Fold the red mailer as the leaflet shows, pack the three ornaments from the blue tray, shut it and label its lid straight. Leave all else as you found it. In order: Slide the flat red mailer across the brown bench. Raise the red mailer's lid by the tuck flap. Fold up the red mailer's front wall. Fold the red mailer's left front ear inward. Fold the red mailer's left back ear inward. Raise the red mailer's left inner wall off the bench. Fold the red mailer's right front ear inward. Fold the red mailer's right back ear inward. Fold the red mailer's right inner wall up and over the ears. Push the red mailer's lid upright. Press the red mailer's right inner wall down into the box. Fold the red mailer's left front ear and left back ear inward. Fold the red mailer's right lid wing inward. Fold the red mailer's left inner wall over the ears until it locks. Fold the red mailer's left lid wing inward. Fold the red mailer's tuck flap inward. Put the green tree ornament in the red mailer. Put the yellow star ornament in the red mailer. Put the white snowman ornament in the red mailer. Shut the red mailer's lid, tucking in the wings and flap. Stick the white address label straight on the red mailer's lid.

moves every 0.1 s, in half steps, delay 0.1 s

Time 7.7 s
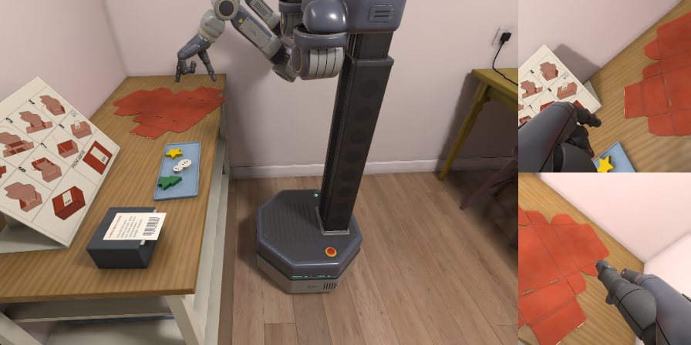C539 R452585581500600500400500497000t563596579i523583606m505590614r487584608l468574594e532586601 L448584472500600500600500503072t515512623i515395624m506456575r490460566l479461560e525582496

Rt501499500m500494497r500494497l501495497
hold
hold
hold
L501498499
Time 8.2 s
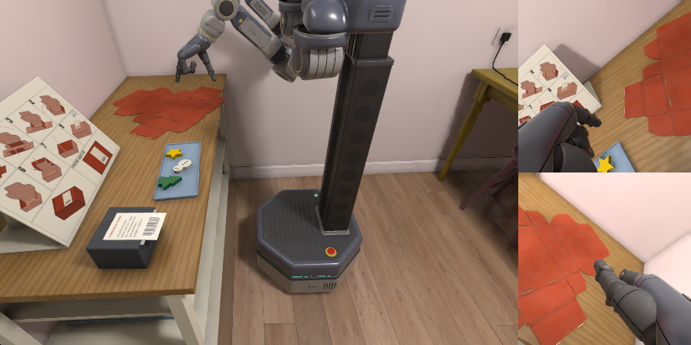C539 R452585581500600500400500497000t564595579i523581605m505584611r487578606l469569591e532586601 L448584472500600500600500503072t515512623i515395624m506456575r490460566l479461560e525582496

L497496500500502503500
L489490505500504506500
L479482509501508510500e482506495
L470476515503510514500e475510491
L463472519502512517500e469508488
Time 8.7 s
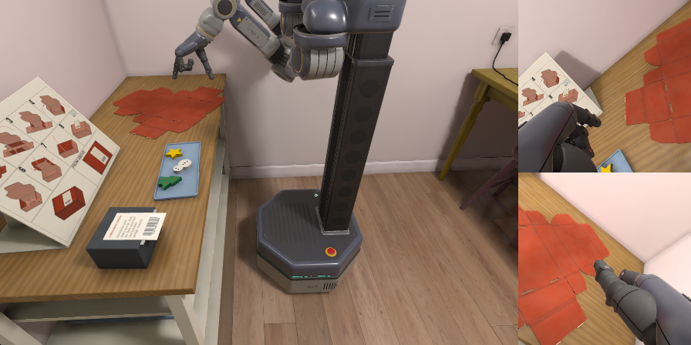C539 R452585581500600500400500497000t564595579i523581605m505584611r487578606l469569591e532586601 L444581474495600500600505499072t515512623i515395624m506456575r490460566l479461560e521583496

L457466525502516520500e465510487
L451460527501520521500e461514485
L448456533501524524500e457514481
L447454537501526527500e451516475
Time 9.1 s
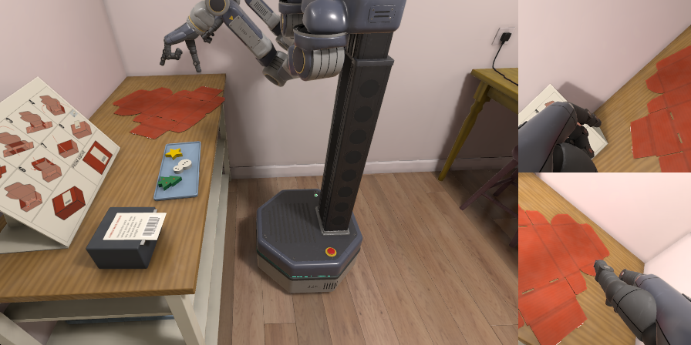C539 R452585581500600500400500497000t564595579i523581605m505584611r487578606l469569591e532586601 L432573480480598502597520485072t515512623i515395624m506456575r490460566l479461560e512585492

L448456541498528527500e448518469
L450460546498530527500e447518465
L452464548498532524500e444518459
L457472550498534521500e444520454
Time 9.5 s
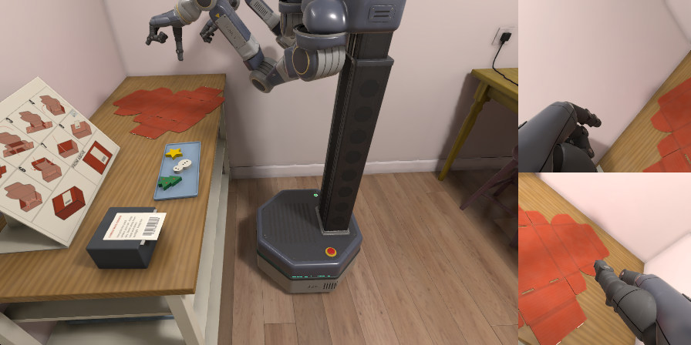C539 R452585581500600500400500497000t564595579i523581605m505584611r487578606l469569591e532586601 L419563491462592507585538464072t515512623i515395624m506456575r490460566l479461560e500589484

L461484549497536520500e446520447
L465498547498536516500e449522441
L468512545498536510500e450522437
L472526538500536506500e453520434
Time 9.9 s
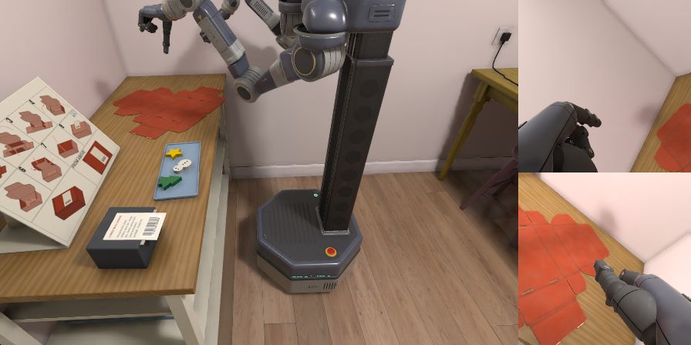C539 R452585581500600500400500497000t564595579i523581605m505584611r487578606l469569591e532586601 L410561502454588515568546442072t515512623i515395624m506456575r490460566l479461560e488593471

L478538535500538503500e458520430
L485542536494538503500e459514426
L491548537490536501500e459504426
L494556531487534498500e463498430
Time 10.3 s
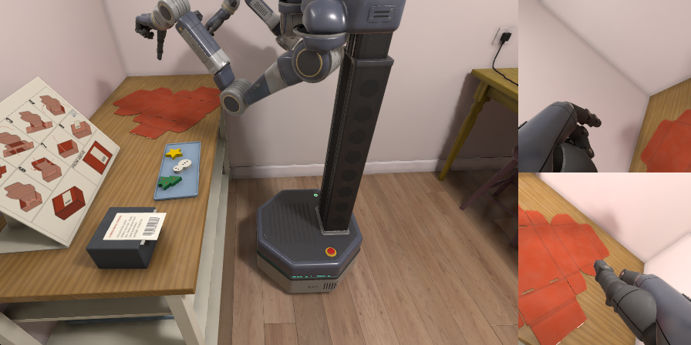C539 R452585581500600500400500497000t564595579i523581605m505584611r487578606l469569591e532586601 L405570511458588524548544424072t515512623i515395624m506456575r490460566l479461560e479596456

L495564521484530498500e467494434
L496566510482526498500e472488439
L493570498480522497500e474484444
L492572489482518495500e477484447
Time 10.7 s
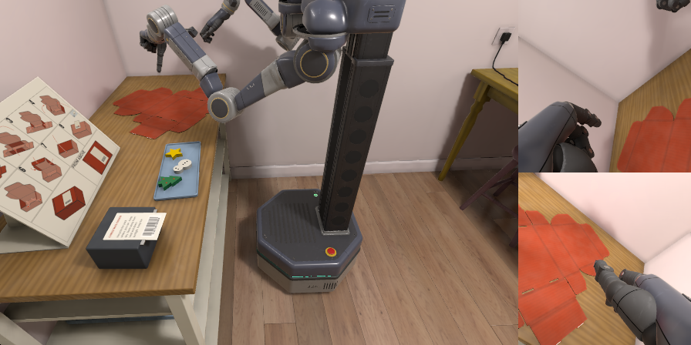C539 R452585581500600500400500497000t564595579i523581605m505584611r487578606l469569591e532586601 L404584515465592520530531410072t515512623i515395624m506456575r490460566l479461560e473593442

L489576477483514494500e481484449
L487576466483510491500e484484452
L484574457483506491500e487484454
L484570452486502491500e490486457
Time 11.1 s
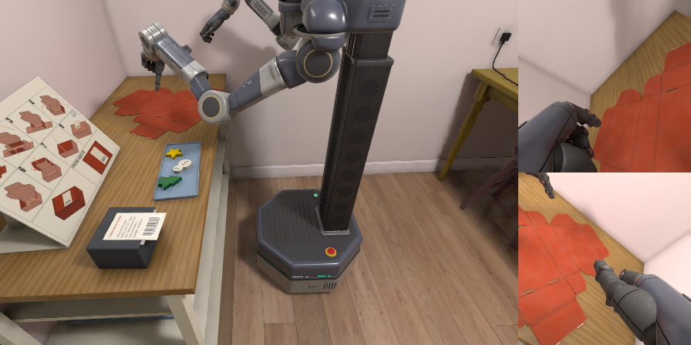C539 R452585581500600500400500497000t564595579i523581605m505584611r487578606l469569591e532586601 L401602509472595510523517404072t515512623i515395624m506456575r490460566l479461560e469590431

L485564450489500491500e492486460
L487558449489500491500e495486466
L487550449490500493500e496488470
L491544453493498493500e498490474
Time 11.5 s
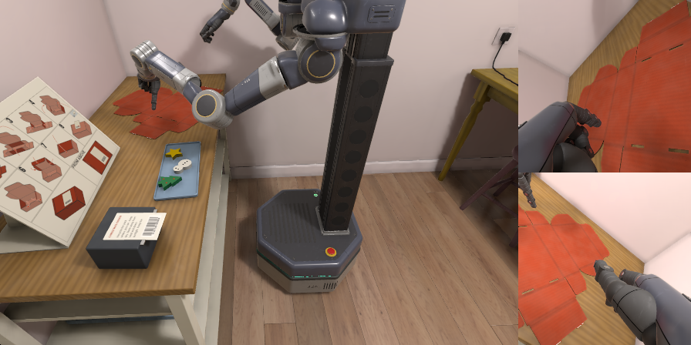C539 R452585581500600500400500497000t564595579i523581605m505584611r487578606l469569591e532586601 L398616498479598501523506403072t515512623i515395624m506456575r490460566l479461560e468587422

L494536459494496494500e499494479
L494526465496498496500e499494484
L496518476497498497500e497494491
L499508484e497496494
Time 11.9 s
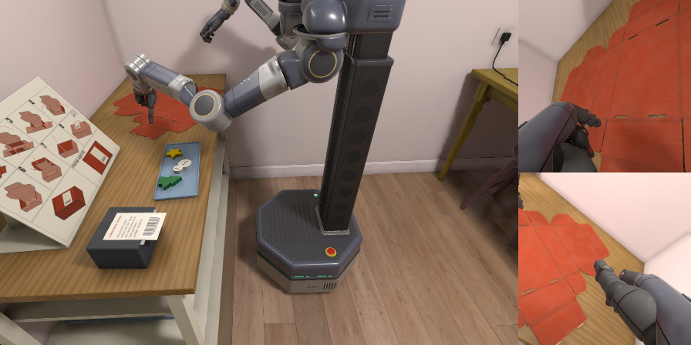C539 R452585581500600500400500497000t564595579i523581605m505584611r487578606l469569591e532586601 L396624489483598497525501403072t515512623i515395624m506456575r490460566l479461560e468586418

L502502493497500500500
hold
L501498499500500500500
hold
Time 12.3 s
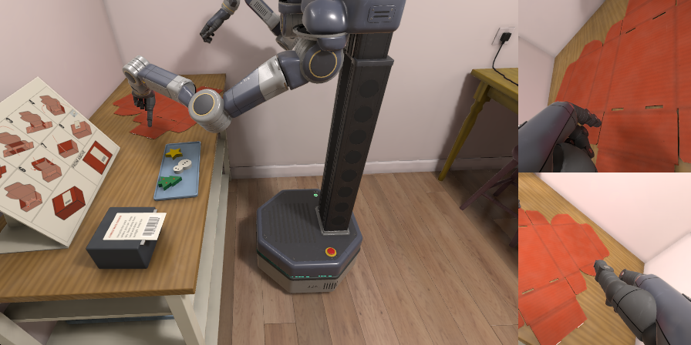C539 R452585581500600500400500497000t564595579i523581605m505584611r487578606l469569591e532586601 L396625488483598495526500403072t515512623i515395624m506456575r490460566l479461560e468586418

hold
hold
L504498499
L506498497
hold
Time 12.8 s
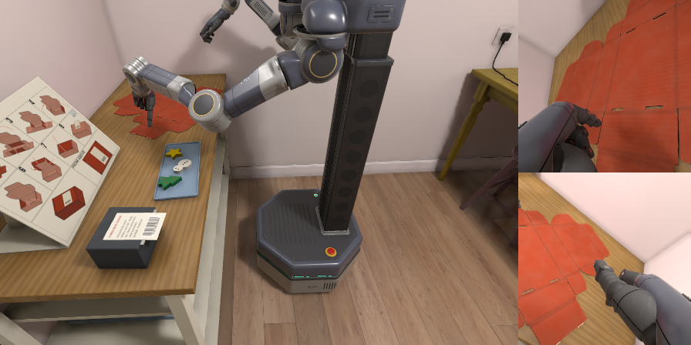C539 R452585581500600500400500497000t564595579i523581605m505584611r487578606l469569591e532586601 L396625488483598495526500403072t515512623i515395624m506456575r490460566l479461560e468586418

hold
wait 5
R466508485498492504500
R428518474498482510500
R407526467498476510500
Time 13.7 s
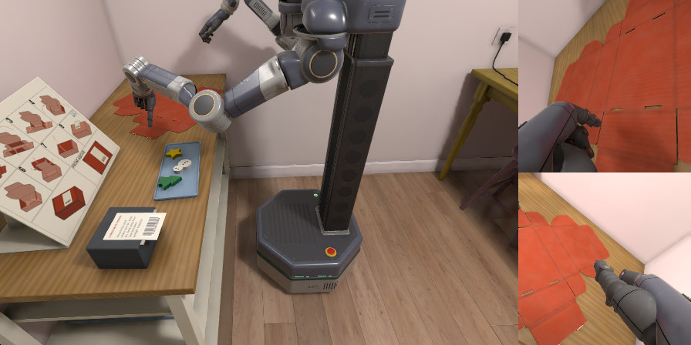C539 R447587579498600499400498492000t564595579i523581605m505584611r487578606l469569591e527587600 L396625488483598495526500403072t515512623i515395624m506456575r490460566l479461560e468586418

R399528464498474513500e438508487
R396528464497474514500e438508485
R399526464497474514500e434508480
R398526462497474514500e433504476
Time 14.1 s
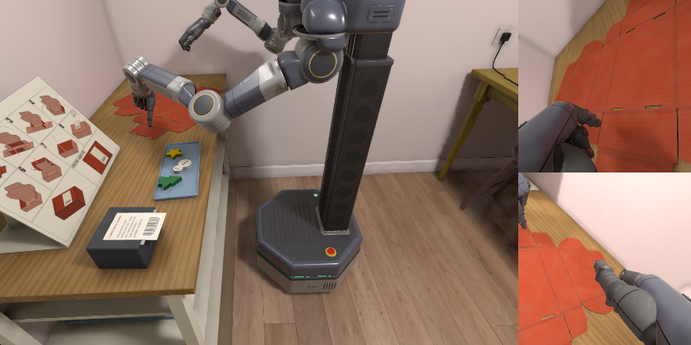C539 R424593571490599495404489473000t564595579i523581605m505584611r487578606l469569591e513589597 L396625488483598495526500403072t515512623i515395624m506456575r490460566l479461560e468586417

R399526464497474514500e434500475
R417522471498480513500
R441514479498486510500
R471506489500492506500
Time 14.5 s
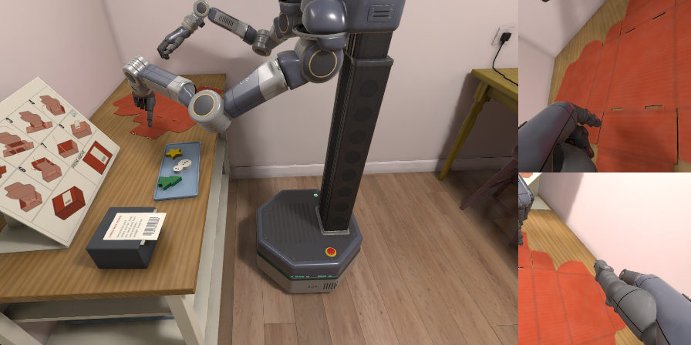C539 R403599564483598491411481457000t564595579i523581605m505584611r487578606l469569591e501589591 L396625488483598495526500403072t515512623i515395624m506456575r490460566l479461560e468586417

hold
R503496497500500503500
hold
R501498499 L501498499
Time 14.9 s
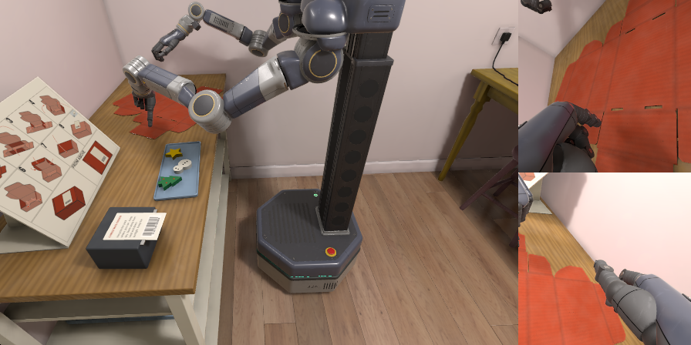C539 R401599563482598490413479455000t564595579i523581605m505584611r487578606l469569591e500589591 L396625488483598495526500403072t515512623i515395624m506456575r490460566l479461560e468586417

hold
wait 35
L503502497
L502518496
L502532496
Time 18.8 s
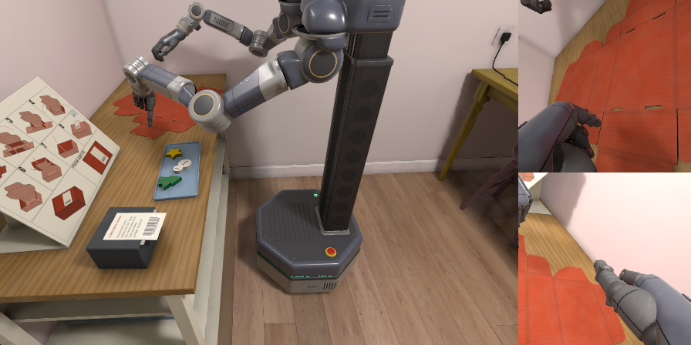C539 R401599563482598490413479455000t564595579i523581605m505584611r487578606l469569591e500589591 L396626488483598495526500403072t515512623i515395624m506456575r490460566l479461560e469587418

L502536496
L503530497
L503524497
L501520499
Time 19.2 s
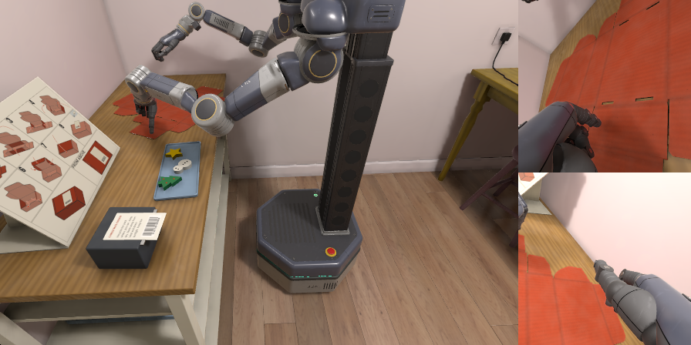C539 R401599563482598490413479455000t564595579i523581605m505584611r487578606l469569591e500589591 L396633487483598495526500403072t515512623i515395624m506456575r490460566l479461560e470590418

L504512499
L510504499501498499500
L524502496501494499500
L538502494501492499500i501500500
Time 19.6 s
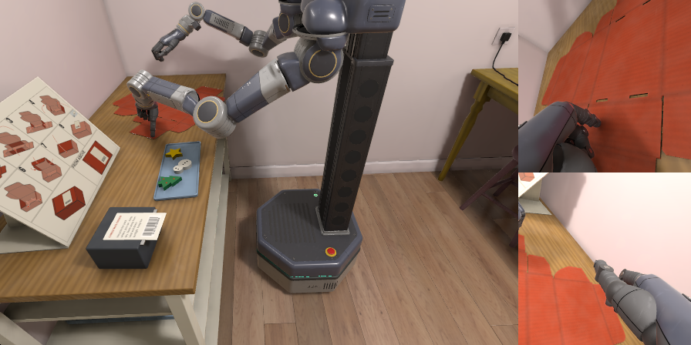C539 R401599563482598490413479455000t564595579i523581605m505584611r487578606l469569591e500589591 L397635487484599496527500404072t513512623i514394623m506456575r490460566l479461560e471592417

L547500491502490496500t502500500
L553500491503488494500t503500500
R502498496 L554500493504488496500i501500500e523524469
R496502490 L551500493502488496500t503500500
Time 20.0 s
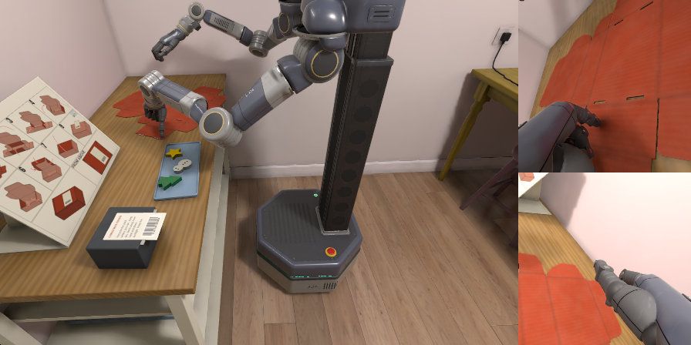C539 R401599563482598490413479455000t564595579i523581605m505584611r487578606l469569591e500589591 L407635486486599496534501406072t513512623i515394623m506456575r490460566l479461560e477598410

R479512470499500499500 L551502493502488496500t504500500
R464522448497498497500 L551502493503488494500
R452528432496498496500 L551500493503488494500
R446532424494500494500e447494465 L553500491502488496500
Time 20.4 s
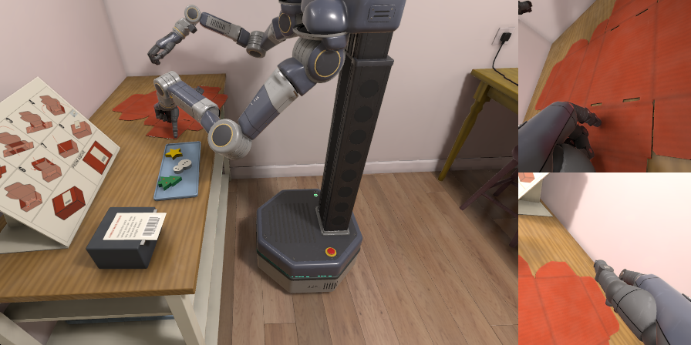C539 R395603555483598488413480455000t564595579i523581605m505584611r487578606l469569591e493589586 L418635485490599496543501410072t515513623i516394623m506456575r490460566l479461560e483603406

R444534421494500497500e446492461 L551500493503488497500t503499500
R444532421494498497500e444492454 L551500493504488496500
R444532421494498497500e442490448 L551500493503488494500
R444534421494500497500 L551502493502488496500
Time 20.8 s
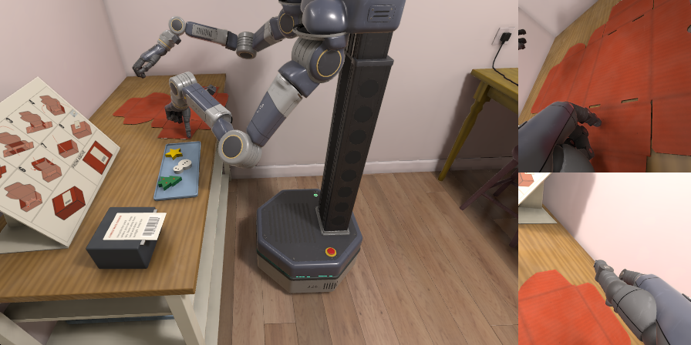C539 R382611538488598484413482455000t564595579i523581605m505584611r487578606l469569591e481587576 L429635484493600498551502414071t516511623i516394623m506456575r490460566l479461560e489609403

R446534424494500497500 L551502493502488496500t503500500
R452528432496498498500 L553502491502488496500t503499500e533520491
R468516455 L553502491503488497500t504497501
R486506477500500500500 L552502494503488497500t504497501
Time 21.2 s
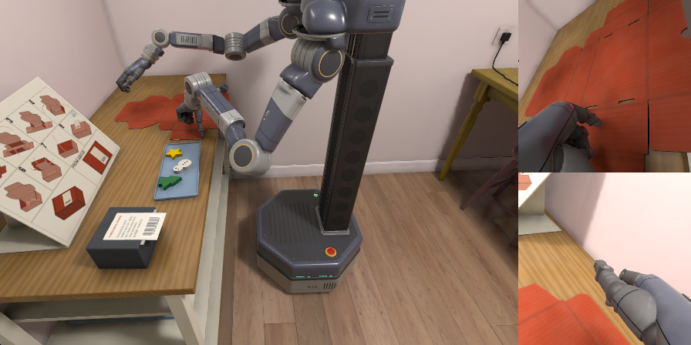C539 R371618522491598480413483455000t564595579i523581605m505584611r487578606l469569591e471584564 L440635482496600498559501419070t516510623i516394623m506456575r490460566l479461560e497614401

R497500491 L552502494502490496500t503498501
L550500494502490496500t497502500
L538500494502490496500t496504500
L528500495502494496500i500502501
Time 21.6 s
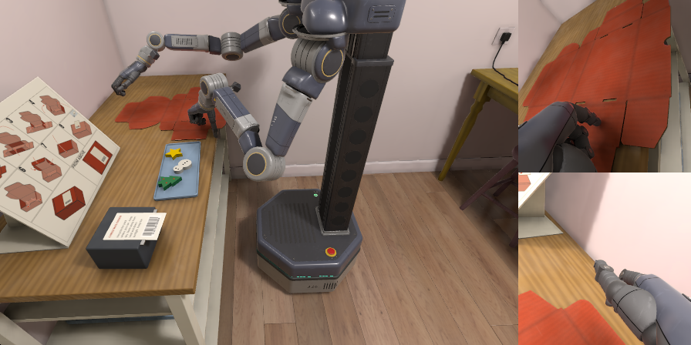C539 R370619520491598480412483455000t564595579i523581605m505584611r487578606l469569591e471584563 L451636481499600500565501424070t517510623i516393623m506456575r490460566l479461560e506619402

L517498498
L507500499500498500500
hold
Li500502500
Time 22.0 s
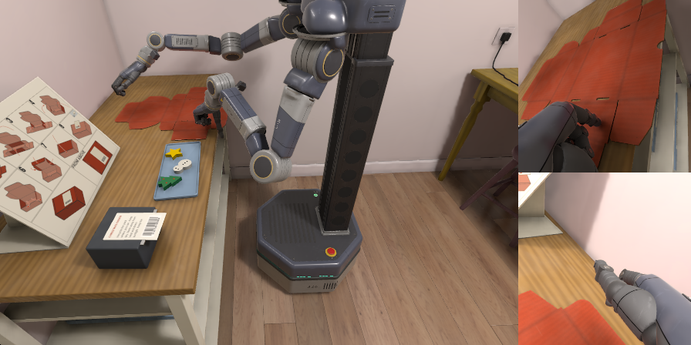C539 R370619520491598480412483455000t564595579i523581605m505584611r487578606l469569591e471584563 L454636481500600501567501426072t515512623i515394623m506456575r490460566l479461560e508620402

hold
Li500502500
Li500503501
R504496499 L500500500i500504501
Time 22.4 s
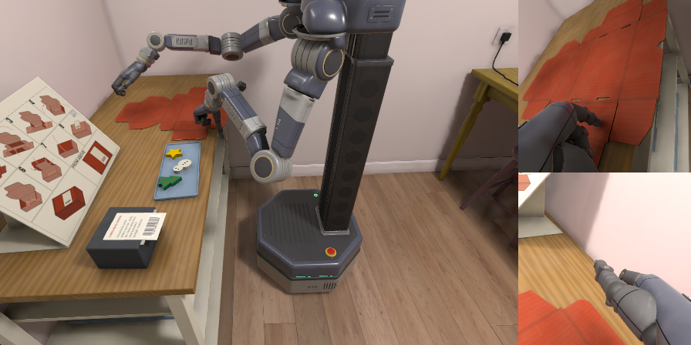C539 R370619520491598480412483455000t564595579i523581605m505584611r487578606l469569591e471584563 L453636481500600501567501426072t515512623i515394623m506456575r490460566l479461560e508620402

Li500506502
L501500499i500507502
Li500508503
Li500509503
Li500510502
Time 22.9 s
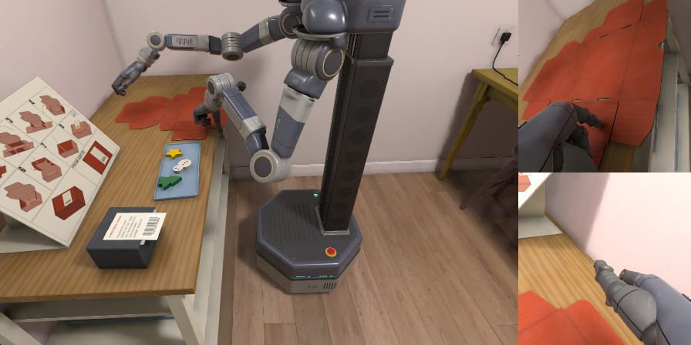C539 R370619520491598480412483455000t564595579i523581605m505584611r487578606l469569591e471584563 L453635481500600501567501426070t515512623i515397625m506456575r490460566l479461560e507620402

R501498499
hold
Li500507502
Li500508502
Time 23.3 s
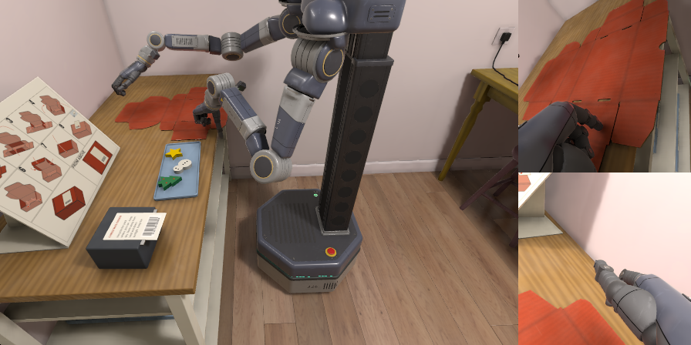C539 R370619520491598480412483455000t564595579i523581605m505584611r487578606l469569591e471584563 L453635481499600501567501426068t515512623i515401625m506456575r490460566l479461560e507620402

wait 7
Li501507501
hold
hold
Li501507502
hold
hold
L510504499499504499500
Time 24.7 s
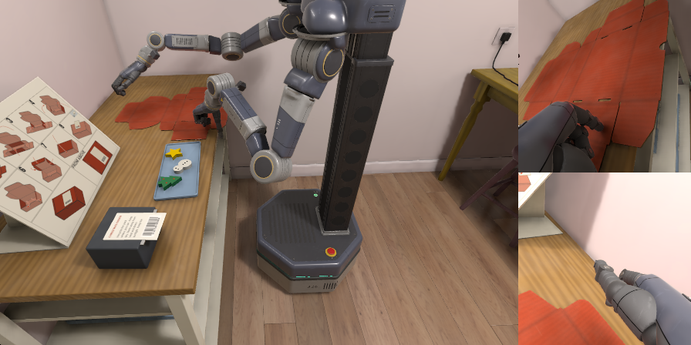C539 R370619520491598480412483455000t564595579i523581605m505584611r487578606l469569591e471584563 L453635481499600501567501426068t515512623i516402626m506456575r490460566l479461560e508620402

L514504497499506499500
L516504499497506497500i501506501
L514504500
Li501505501
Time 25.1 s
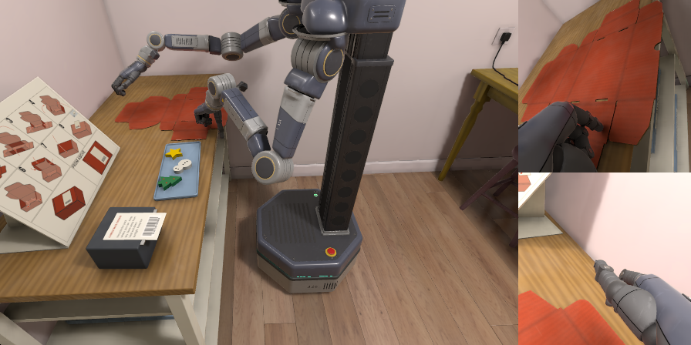C539 R370619520491598480412483455000t564595579i523581605m505584611r487578606l469569591e471584563 L455635481499600501565501424068t515512623i515402626m506456575r490460566l479461560e509620402

L506504500499502499500
L506504500i502505501
hold
hold
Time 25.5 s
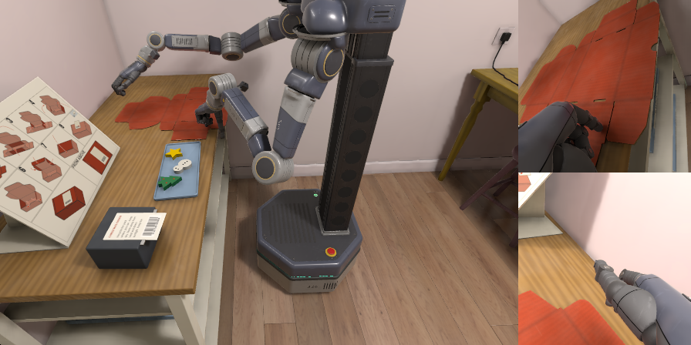C539 R370619520491598480412483455000t564595579i523581605m505584611r487578606l469569591e471584563 L455635481499600501565501424068t515512623i515402626m506456575r490460566l479461560e509620402

hold
Li503506502
hold
hold
hold
Li502505501
hold
Li502504501
hold
hold
Li503503501
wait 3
Li502503501
Li502502500
hold
hold
Li501503501
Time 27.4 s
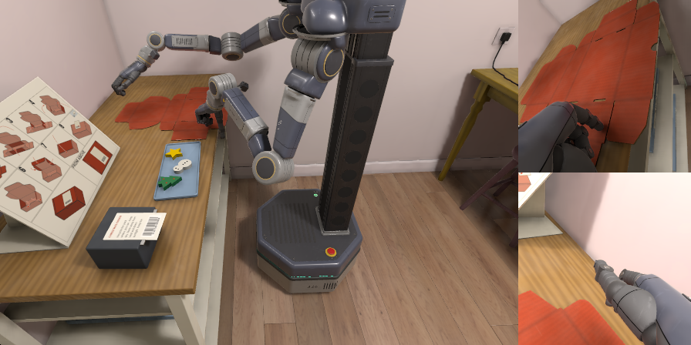C539 R370619520491598480412483455000t564595579i523581605m505584611r487578606l469569591e471584563 L455635481499600501565501424068t515512623i515402625m506456575r490460566l479461560e509620402

hold
Li501504501
hold
Li501505501
hold
hold
Li502506502
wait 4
Li501504501
hold
Li501503500
hold
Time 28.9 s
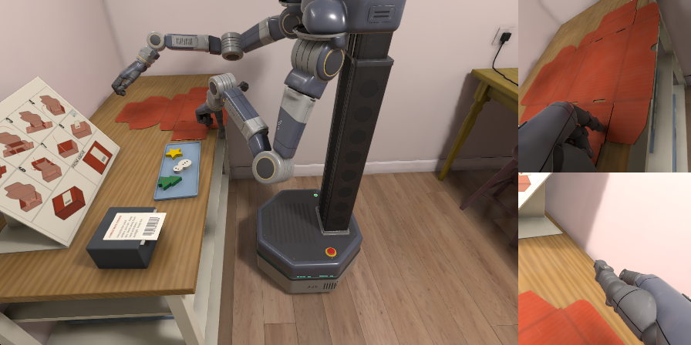C539 R370619520491598480412483455000t564595579i523581605m505584611r487578606l469569591e471584563 L455635481499600501565501424068t515512623i515402626m506456575r490460566l479461560e509620402

Li501502500
hold
Li502503501
Li502504501
Li502505501
hold
Li501506502
Li501507502
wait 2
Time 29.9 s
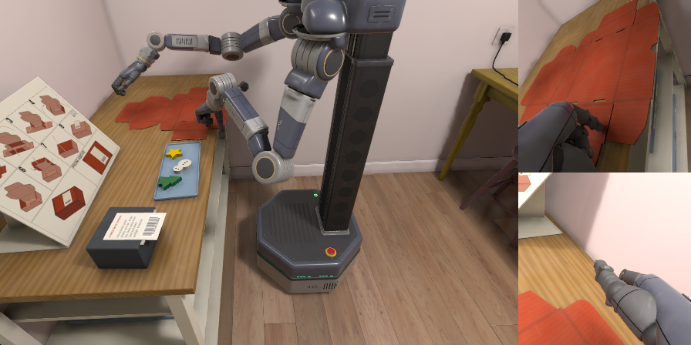C539 R370619520491598480412483455000t564595579i523581605m505584611r487578606l469569591e471584563 L455635481499600501565501424068t515512623i516402626m506456575r490460566l479461560e509620402

hold
Li501506501
Li501505501
hold
hold
hold
hold
hold
hold
hold
hold
hold
hold
hold
Li502504501
hold
hold
hold
hold
hold
Li501504501
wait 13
Li501503501
hold
hold
hold
Li501502500
hold
hold
hold
hold
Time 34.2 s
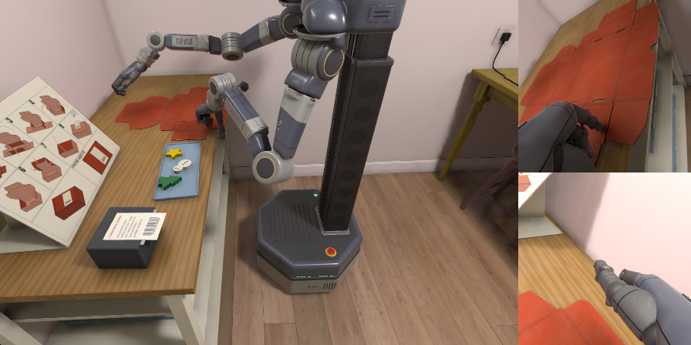C539 R370619520491598480412483455000t564595579i523581605m505584611r487578606l469569591e471584563 L455635481499600501565501424068t515512623i515402625m506456575r490460566l479461560e509620402

hold
Li501503501
Li501504501
hold
hold
Li501505501
hold
hold
Li501505501
hold
Li501506502
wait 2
L501488499
L496472498i502505501e462480492
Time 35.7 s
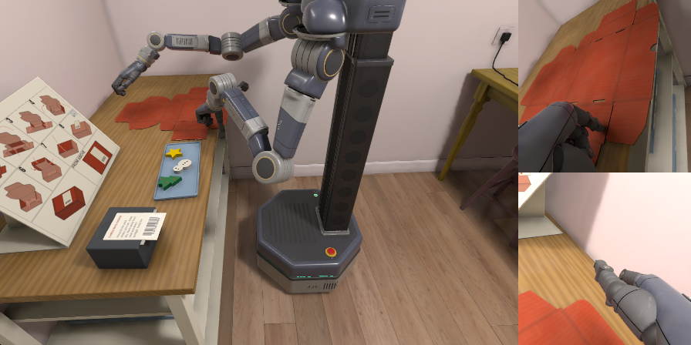C539 R370619520491598480412483455000t564595579i523581605m505584611r487578606l469569591e471584563 L455635481499600501565501424067t515512623i515403626m506456575r490460566l479461560e508620402

L475472499i500497499
L453484500500498500500i499489497
L439494500500496500500i499488497
L434500500500496500500i499492498
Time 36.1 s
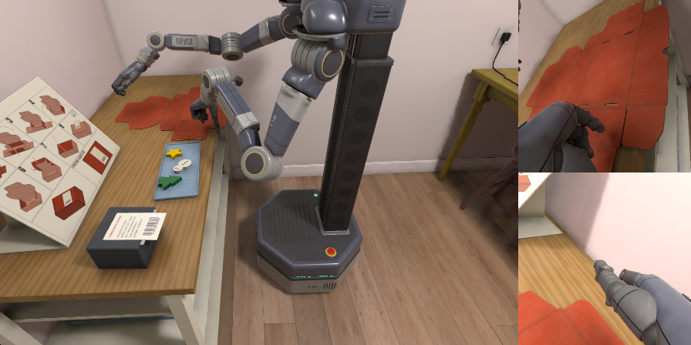C539 R370619520491598480412483455000t564595579i523581605m505584611r487578606l469569591e471584563 L448630481500600500565500424069t515512623i516400625m506456575r490460566l479461560e498615402

L436506500500496500500
L449510499501496501500
L472514499
L490518498
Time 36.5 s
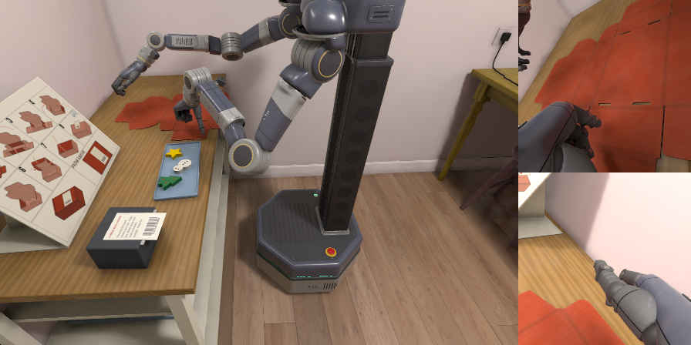C539 R370619520491598480412483455000t564595579i523581605m505584611r487578606l469569591e471584563 L435632481500600500567500426071t515512623i515395624m506456575r490460566l479461560e493612403

L499522499
L501520499
L504514499
L507512499
